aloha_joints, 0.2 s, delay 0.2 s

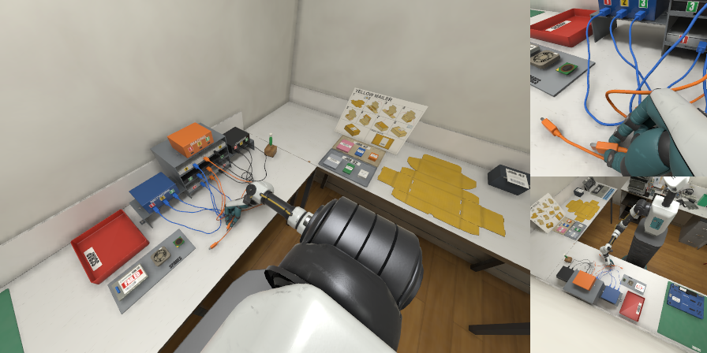R joints -2 28 90 74 -61 -13, 403 -244 24, -15 61 -78, 97 23 0, 0, tips 15 33 125, 16 53 126, 6 43 68, -10 40 60, -21 40 55. Torso joints 448. Base. Head -50 48. Camera 41 -65 748, 43 -51 -75, -77 -64 0
[-0.028, 0.495, 1.566, 1.297, -1.060, -0.230, 0.00, 0.015, 0.033, 0.125, 0.016, 0.053, 0.126, 0.006, 0.043, 0.068, -0.010, 0.040, 0.060, -0.021, 0.040, 0.055, 0.448, 0.000, 0.000, 0.000, -0.871, 0.838]

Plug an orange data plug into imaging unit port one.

[-0.035, 0.504, 1.591, 1.296, -1.063, -0.207, 0.00, 0.017, 0.056, 0.116, 0.020, 0.030, 0.115, 0.006, 0.045, 0.064, -0.010, 0.041, 0.057, -0.021, 0.041, 0.052, 0.448, 0.000, 0.000, 0.000, -0.868, 0.839]
